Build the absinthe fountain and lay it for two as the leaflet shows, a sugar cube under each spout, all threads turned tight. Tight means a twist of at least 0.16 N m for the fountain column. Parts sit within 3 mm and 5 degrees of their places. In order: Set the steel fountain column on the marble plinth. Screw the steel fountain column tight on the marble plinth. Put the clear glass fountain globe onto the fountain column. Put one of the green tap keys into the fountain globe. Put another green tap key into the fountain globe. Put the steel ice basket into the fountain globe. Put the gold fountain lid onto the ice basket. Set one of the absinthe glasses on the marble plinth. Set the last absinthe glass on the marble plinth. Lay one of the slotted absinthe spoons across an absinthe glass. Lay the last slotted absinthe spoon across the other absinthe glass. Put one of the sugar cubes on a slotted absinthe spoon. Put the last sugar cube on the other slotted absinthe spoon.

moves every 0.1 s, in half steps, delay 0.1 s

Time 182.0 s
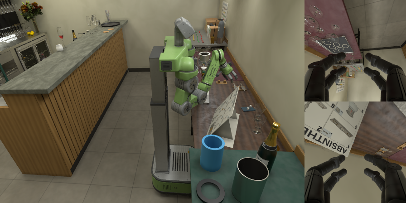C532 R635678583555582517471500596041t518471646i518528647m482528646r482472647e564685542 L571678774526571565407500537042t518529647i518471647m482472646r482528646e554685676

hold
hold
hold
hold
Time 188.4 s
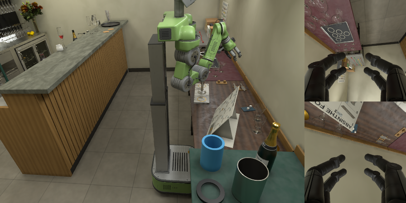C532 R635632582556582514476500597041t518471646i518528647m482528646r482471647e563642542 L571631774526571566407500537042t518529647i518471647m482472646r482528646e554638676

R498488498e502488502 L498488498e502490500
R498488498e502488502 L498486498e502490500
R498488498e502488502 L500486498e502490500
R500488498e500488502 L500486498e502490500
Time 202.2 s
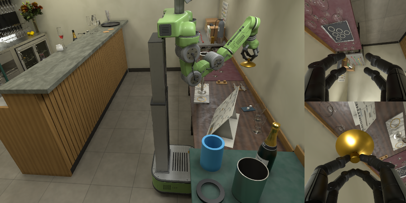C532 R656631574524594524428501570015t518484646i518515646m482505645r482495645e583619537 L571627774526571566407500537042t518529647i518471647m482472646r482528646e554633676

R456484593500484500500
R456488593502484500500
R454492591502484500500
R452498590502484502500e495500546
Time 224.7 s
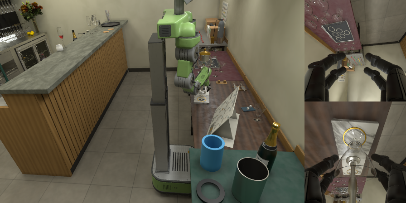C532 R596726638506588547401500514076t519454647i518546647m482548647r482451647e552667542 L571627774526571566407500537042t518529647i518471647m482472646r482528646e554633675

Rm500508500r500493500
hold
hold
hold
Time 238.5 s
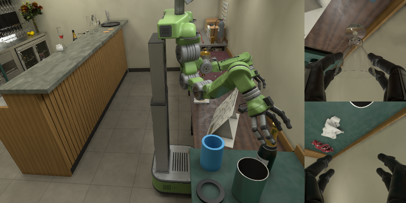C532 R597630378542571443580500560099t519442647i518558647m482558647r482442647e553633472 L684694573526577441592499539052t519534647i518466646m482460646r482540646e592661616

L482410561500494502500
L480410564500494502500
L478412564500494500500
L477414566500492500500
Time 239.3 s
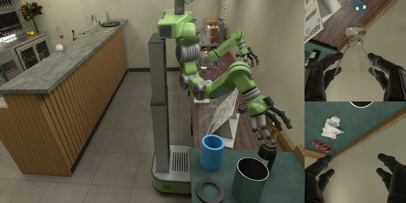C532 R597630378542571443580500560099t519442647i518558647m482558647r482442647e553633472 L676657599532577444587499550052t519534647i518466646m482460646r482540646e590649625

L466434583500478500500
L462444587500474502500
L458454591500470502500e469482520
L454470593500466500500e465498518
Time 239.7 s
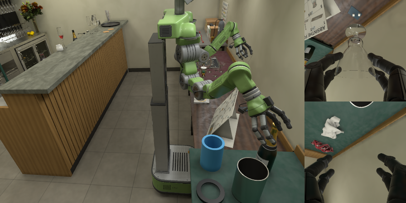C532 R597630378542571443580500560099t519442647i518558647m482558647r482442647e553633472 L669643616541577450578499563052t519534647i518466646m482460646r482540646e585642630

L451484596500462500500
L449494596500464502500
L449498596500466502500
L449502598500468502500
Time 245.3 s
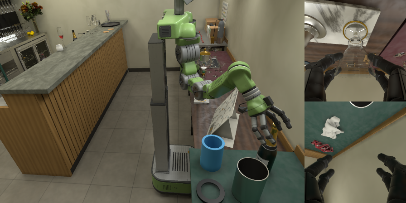C532 R597630378542570443580500560099t519442647i518558647m482558647r482442647e553633472 L611726704562578491514500599052t519534647i518466646m482460646r482540646e557674635

hold
L498500500t500492499i501512498m501512499r501488499
Lt500497500i500504500m500504500r500496500
Lt500501500i500499500m500499500r500501500
Lt500501500i500499500m500499500r500501500
Lt500502500i500498500m500498500r500501500
Lt500502500i500498500m500498500r500502500
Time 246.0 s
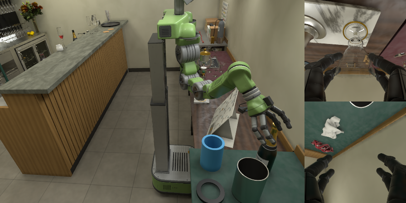C532 R597630378542571443580500560099t519442647i518558647m482558647r482442647e553633472 L611726704562578491514500599056t519536647i518464647m482458647r482543647e557674634

Lt500507500i500493500m500494500r500505500
Lt500512500i500488500m500490500r500511500
Lt500516500i500484500m500485500r500515500
Lt500515500i500484500m500486500r500514500
Lm500492500r500508500
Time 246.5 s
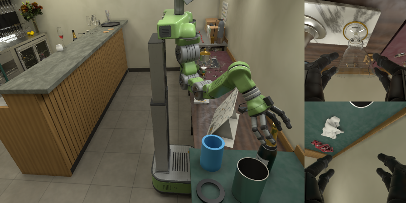C532 R597630378542571443580500560099t519442647i518558647m482558647r482442647e553633472 L611726704562578491514500599079t519548647i518453647m482448647r482553647e557674634

Lm500498500r500501500
Lm500501500
hold
Lm500501500
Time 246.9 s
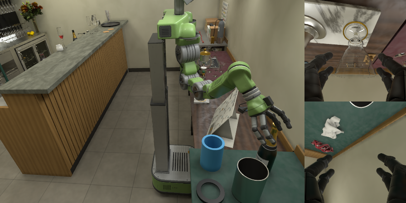C532 R597630378542571443580500560099t519442647i518558647m482558647r482442647e553633472 L611726704562578491514500599099t519558647i518442647m482441647r482559647e557674634

hold
hold
R474498498500504500500
R447500494500510500500 L496498502
R427500489500514500500 L474486508
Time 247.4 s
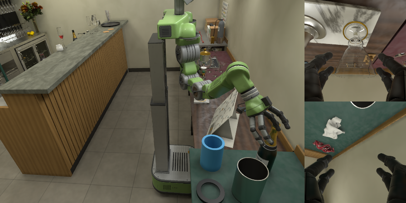C532 R593630378541571442582500558099t519442647i518558647m482558647r482442647e553633472 L611726704562578491514500599099t519558647i518442647m482441647r482559647e557674634

R417498486500516500500 L451470513t500498500i500502500m500502500r500498500
R409498484500516500500 L435454521500500502500t500492500i500507500m500508500r500492500
R405498485500518500500 L432442529500500504500t500489500i500511500m500511500r500489500
R405498485500518500500 L445428542500498506500i500511500m500511500r500489500
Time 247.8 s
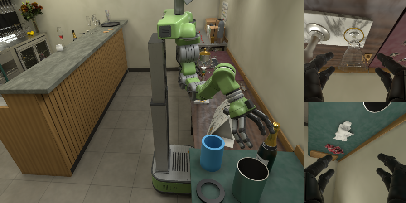C532 R575630374534571438588500548099t519442647i518558647m482558647r482442647e547634473 L600719707561579492514499599090t519553647i518446647m482446647r482554647e555672635

R405500485500518500500 L462422557501498508500t500494500i500511500m500511500r500489500
R405500485500520502500 L483426571499502510500t500496500i500511500m500512500r500489500
R407498485500520502500 L500438584499510510500t500496500i500512500m500512500r500488500
R415496486500518500500 L512468591501520508500t500494500i500512500m500512500r500488500
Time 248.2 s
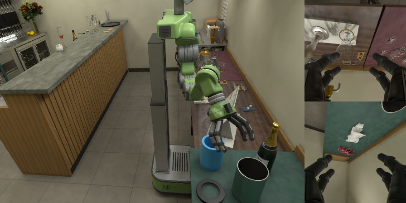C532 R554630370525571434593500536099t519442647i518558647m482558647r482442647e540634472 L593703720556582492515500599069t519545647i518460647m482460647r482541647e555665647

R421498488500516500500 L518500591502530504500t500493500i500512500m500512500r500488500
R431500491500514502500 L518520579502532502500t500489500i500512500m500512500r500488500
R445498492498510502500 L514526559502526500500t500488500i500511500m500512500r500488500
R470500494498506500500 L508518530502514500500t500488500i500506500m500506500r500494500
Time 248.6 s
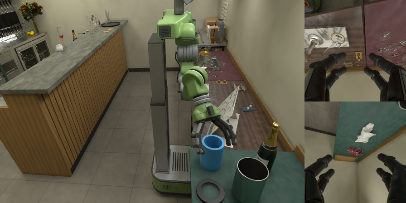C532 R538630368518571432597500525099t519442647i518558647m482558647r482442647e534633470 L597703738551583480535501594044t519534647i518474647m482474647r482527647e558655671

L505508508502504500500t500488500i500504500m500504500r500495500
Lt500496499i500507498m500507498r500493498
L500500496t500498500i500502500m500502500r500498500
Lt500497500
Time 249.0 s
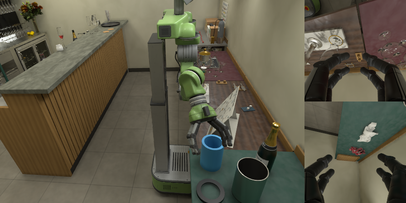C532 R536630367517571431597500524099t519442647i518558647m482558647r482442647e533633470 L598705740551583479539500592026t519523647i518481646m482481646r482518646e559652677

hold
Li500499500r500501500
R500500500 L500502500m500499500
hold
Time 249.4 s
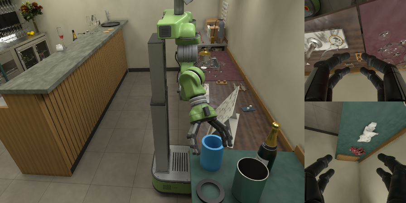C532 R536630367517570431597500524099t519442647i518558647m482558647r482442647e533633470 L597705740551583479538500592023t519520647i518480647m482481647r482520647e559652676

hold
hold
B499502498
R500500500 B496506494
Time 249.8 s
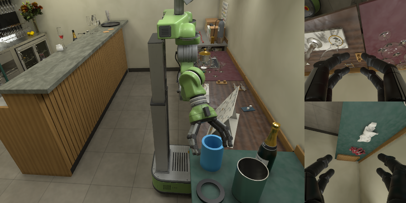C532 R536630367517571431597500524099t519442647i518558647m482558647r482442647e533633470 L597705740551583479539500592023t519520647i518480647m482480647r482520647e559653676

B491513487
R496496506500500500500 B487521479
B483528472
B479534467
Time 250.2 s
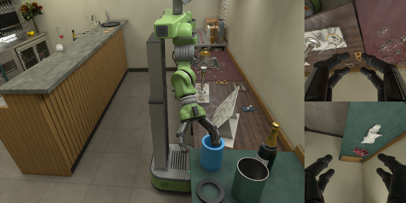C532 R523631372513571431598500519099t519442647i518558647m482558647r482442647e527633476 L603704742550584477543499590023t519520647i518480647m482480647r482520647e560653681

B475540461
B472546455
B470550450
R500498502 B468554446
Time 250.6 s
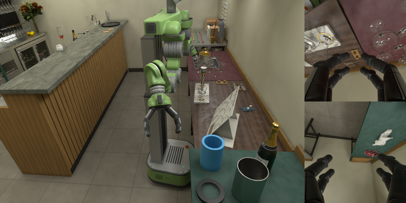C532 R491631395505571430600500507099t519442647i518558647m482558647r482442647e508633494 L614705752547583471554500584023t519520647i518480647m482480647r482520647e565653694

B467557444
B466560441
B465561440
B464562439
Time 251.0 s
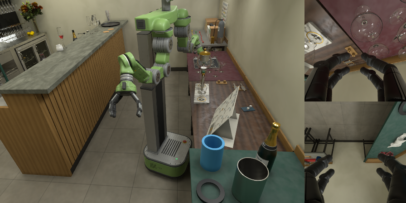C532 R450631431493571430599500490099t519442647i518558647m482558647r482442647e486633525 L634705761541583463567500574023t519520647i518480647m482480647r482520647e575653713

B464561440
B465560441
B466558443
B468555446
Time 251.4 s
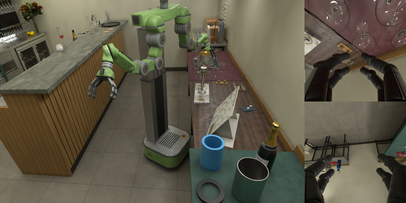C532 R416630476480571432596500472099t519442647i518558647m482558647r482442647e467633562 L655705768534583456579500561023t519520647i518480647m482480647r482520647e588653731

B469552449
B472547454
B475541459
B478535464
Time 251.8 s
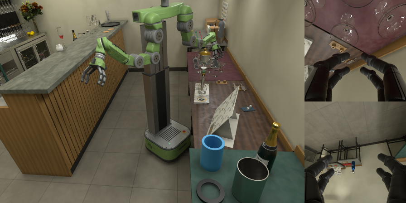C532 R394630517471570435591500458099t519442647i518558647m482558647r482442647e457633596 L674705771527583452587500548023t519520647i518480647m482480647r482520647e603653744

B482529470
B486523477
B490516484
B494509491
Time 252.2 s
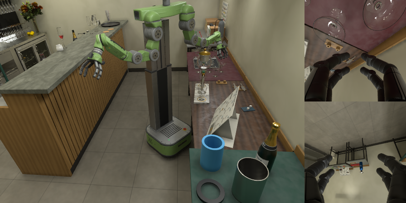C532 R385630541465571438587500451099t519442647i518558647m482558647r482442647e453633616 L684705771523583450591500541023t519520647i518480647m482480647r482520647e612653750

hold
hold
hold
hold
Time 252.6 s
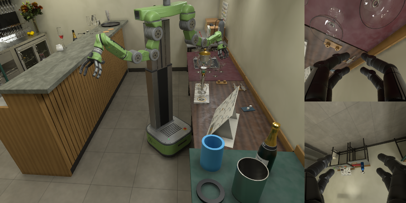C532 R383630543465571439587500450099t519442647i518558647m482558647r482442647e453633620 L686705770522583450592500540023t519520647i518480647m482480647r482520647e614653751

hold
hold
hold
R500508500e500510500 L500510500e500510500
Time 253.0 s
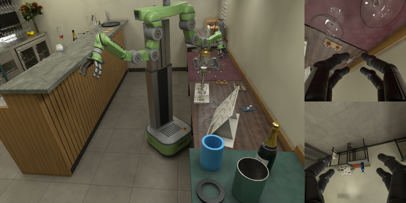C532 R383630543465571439587500450099t519442647i518558647m482558647r482442647e453633620 L686705770522583450592500540023t519520647i518480647m482480647r482520647e614653751

R499526499e500524500 L499524499e500524500
R499540499e500538500 L499536499e500536500
R499540499e500540500 L500538500e500540500
R500532500e500534500 L500532500e500536500
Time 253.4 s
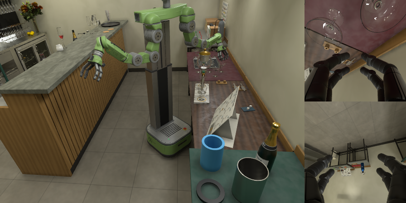C532 R383636543465571439587500450099t519442647i518558647m482558647r482442647e453637620 L685711770522583450592500540023t519520647i518480647m482480647r482520647e614657751

R500516500e500518500 L500516500e500520500
hold
hold
hold
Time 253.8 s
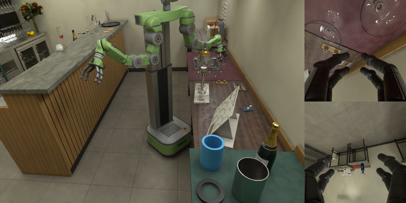C532 R384639543465571439587500450099t519442647i518558647m482558647r482442647e453642620 L686714770522583450592500540023t519520647i518480647m482480647r482520647e614662751

hold
L512502475501508501500
L523504448503518500500
L529508426504524501500
L530512414504526501500
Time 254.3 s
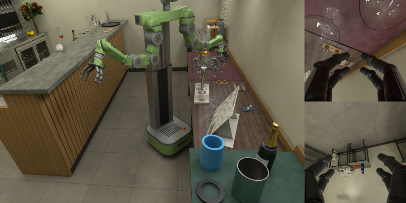C532 R383639543465571439587500450099t519442647i518558647m482558647r482442647e453642620 L688714765519584449594500534023t519520647i518480647m482480647r482520647e616662749

L531516404504528501500
L526522402506526503500
L522528401506524500500
R499500501 L517532402506522500500
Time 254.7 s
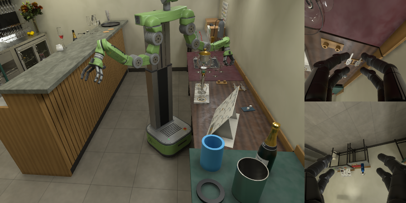C532 R384639543465571439587500450099t519442647i518558647m482558647r482442647e453642620 L694718745507586450599500515023t519520647i518480647m482480647r482520647e622662741

L511538402506520500500
L508542405506520500500
L504546406506518500500
L500546408504514498500
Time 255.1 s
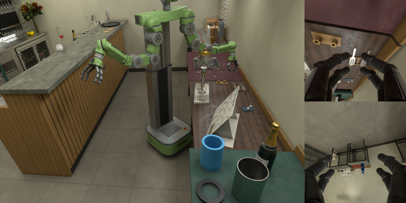C532 R384639543465571439587500450099t519442647i518558647m482558647r482442647e453642620 L697727724499588453600500499023t519520647i518480647m482480647r482520647e624665731

L496548415504512498500
L495546422504510498500
L494538435504508498500
L493532451503506500500
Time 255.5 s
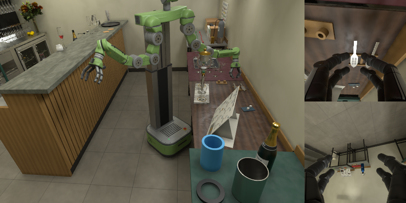C532 R384640543465571439587500450099t519442647i518558647m482558647r482442647e453642620 L697737705495590457599500489023t519520647i518480647m482480647r482520647e624668722

L496518475
L498504493
hold
hold
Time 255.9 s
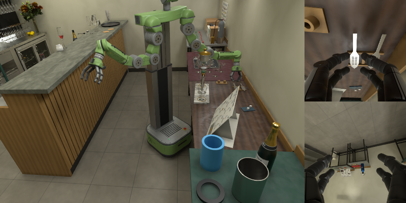C532 R384640543465571439587500450099t519442647i518558647m482558647r482442647e453642620 L696741698494591458599501486023t519520647i518480647m482480647r482520647e625669718

hold
hold
hold
L500498500
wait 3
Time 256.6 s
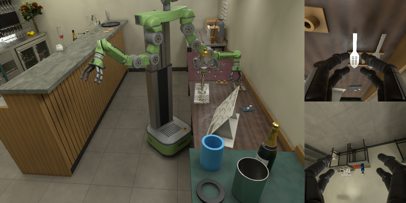C532 R384640543465571439587500450099t519442647i518558647m482558647r482442647e453642620 L696741698494591458599500486023t519520647i518480647m482480647r482520647e624669718

L495520493
L492544485
L494554483
L497546489500500497500
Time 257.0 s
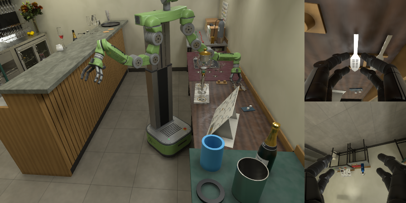C532 R383640543465571439587500450099t519442647i518558647m482558647r482442647e453642620 L695747696494591458599501486023t519520647i518480647m482480647r482520647e625670718

L497528494
hold
hold
hold
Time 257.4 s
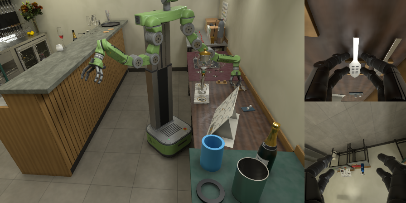C532 R384640543465571439587500450099t519442647i518558647m482558647r482442647e453642620 L695752695495591458599500486023t519520647i518480647m482480647r482520647e626670717

L500500500
Lt500496500i500503500m500503500r500497500
Lt500494500i500505500m500505500r500495500
Lt500494500i500505500m500505500r500495500
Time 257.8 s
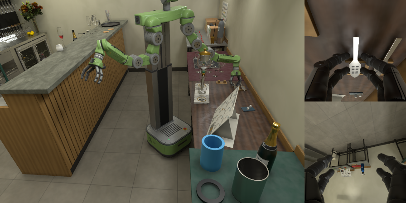C532 R384640543465571439587500450099t519442647i518558647m482558647r482442647e453642620 L695752695495591458599500486020t519518647i518481647m482481647r482519647e626670717

Lt500494500i500505500m500506500r500495500
Lt500494500i500505500m500506500r500495500
Lt500494500i500505500m500506500r500495500
Li500502500m500506500r500495500
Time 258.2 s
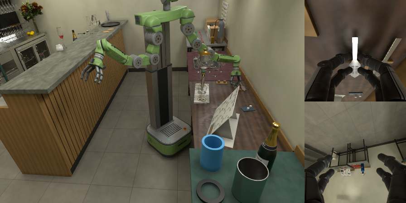C532 R384640543465571439587500450099t519442647i518558647m482558647r482442647e453642620 L695752695495591458599500486008t519511647i518487647m482488647r482513647e626670717

Lt500500499i500500499m500506500r500495500
Lm500506500r500495500
Lt500497499i500503499m500502499r500499499
Lt500487495i500516494m500514493r500487493
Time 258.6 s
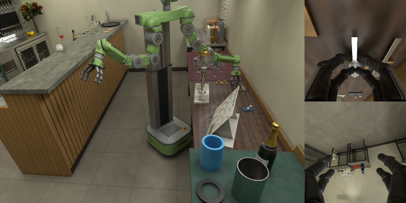C532 R384640543465571439587500450099t519442647i518558647m482558647r482442647e453642620 L695752695495591458599500486008t519510647i518486647m482494647r482508647e626670717

Lt500479490i500528486m500525484r500475485
Li500528486
Li500528485r500476486
Lt500481490i500529485m500524485r500476486
L499496501i500529484r500475485
L499494501t500480489i500530484m500525484
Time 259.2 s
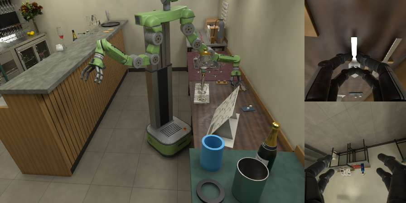C532 R384640543465571439587500450099t519442647i518558647m482558647r482442647e453642620 L695753695495591458599500486004t519507646i518488646m482496645r482506645e626670717

L499490501m500526484r500474485
L499486501t500479488i500531483m500526483r500473484
L500482503i500532482m500527483r500473483
L500480503t500478488m500527482r500472483
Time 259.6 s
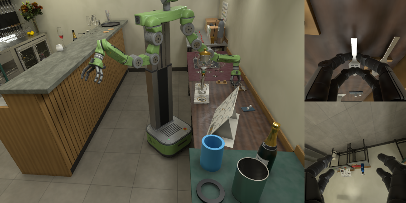C532 R384640543465571439587500450099t519442647i518558647m482558647r482442647e453642620 L695751695495591458599500487004t519507646i518488646m482496645r482506645e625671717

L499484501t500478487i500533481m500528481r500472482
L499488501t500477487r500471482
L500492500i500534480m500529480r500471481
Lm500530480r500470481
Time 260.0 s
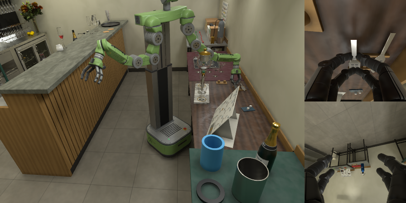C532 R384640543465571439587500450099t519442647i518558647m482558647r482442647e453642620 L695747695495591458599499487003t519507646i518488646m482496645r482506645e624671717

Lt499476486i500535479m500530479r500469480
Li500536478m500531479
L500494503t500475485m500531478r500468479
L502472507500502500500
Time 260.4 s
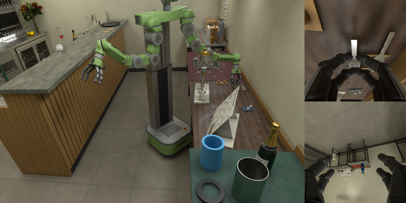C532 R384640543465571439587500450099t519442647i518558647m482558647r482442647e453642620 L695747695495591458599500486003t518507646i518488646m482496645r482506645e624671717

L503444511500506500500
L508420518500512500500
L514408523499516501500
L517400529499518501500
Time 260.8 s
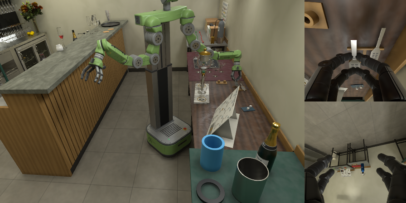C532 R384640543465571439587500450099t519442647i518558647m482558647r482442647e453642620 L696737697493591459598499482003t519507646i518488646m482496645r482506645e624669717

L517396532499520501500
L513394528500520500500
L506394517500516500500
L490394496
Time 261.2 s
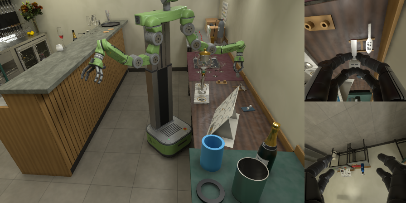C532 R384639543465571439587500450099t519442647i518558647m482558647r482442647e453642620 L699715702488591460595499469003t519507646i518488646m482496645r482506645e630660720

L473400479499500501500
L460414461499490501500
L454430450499484504500
L455450451499482504500
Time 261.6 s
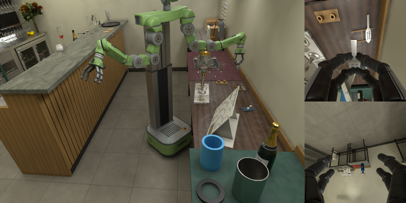C532 R384639543464571439587500450099t519442647i518558647m482558647r482442647e453642620 L695695699489591460595498469003t519507646i518488646m482496645r482506645e626652718

L463468458497484503500
L479484476
L494494492499498501500
hold
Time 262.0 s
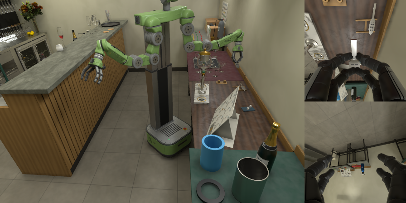C532 R383640543465571439587500450099t519442647i518558647m482558647r482442647e453642620 L687687690492591458598499480003t519507646i518488646m482496645r482506645e618650715

hold
L499500501
hold
B499498503
